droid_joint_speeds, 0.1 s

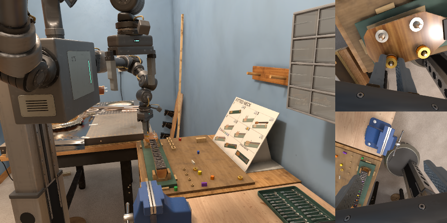R joints 152 39 -124 130 -68 41 -142, 381 -280 1342, 0 0 -100, -70 -72 0, 110. L joints 83 71 -115 132 -66 -23 -53, 302 412 981, 0 0 -100, -33 -94 0, 19. Torso joints 905. Base. Camera 502 -921 1417, -5 97 -23, 100 4 -4

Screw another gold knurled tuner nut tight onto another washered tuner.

[0.02, 0.00, 0.00, -0.01, -0.01, 0.02, -0.01, 0.00, 0.09, -0.01, -0.08, 0.02, 0.01, 0.02, -2.06, 1.00, -0.007, 0.000, 0.000, 0.00]
